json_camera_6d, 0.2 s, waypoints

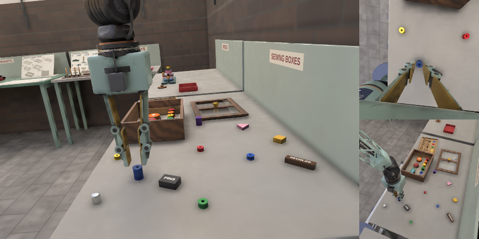R -109 85 607, 8 95 31, 100 -8 -3, 30. Base. Camera 328, -9 -95 -31
{"arm": {"position": [-0.109, 0.085, 0.607], "rotation": [0.008, -0.311, 0.950, 0.996, -0.077, -0.034], "gripper": 0.030}, "base": [0.000, 0.000, 0.000]}

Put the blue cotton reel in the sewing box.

{"arm": {"position": [-0.108, 0.095, 0.611], "rotation": [0.009, -0.311, 0.950, 0.996, -0.078, -0.035], "gripper": 0.043}, "base": [0.000, 0.000, 0.000]}
